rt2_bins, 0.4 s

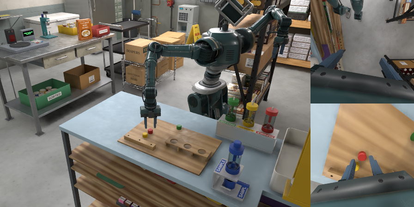R 47 -674 57, 0 0 -100, 58 81 0, 40. L 304 247 351, 0 0 -100, -1 100 0, 110. Base. Camera 963 -1516 861, -64 61 -47, 69 73 1

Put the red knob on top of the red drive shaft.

0 128 128 107 128 128 128 162 128 128 128 128 128 128 0 128 128 128
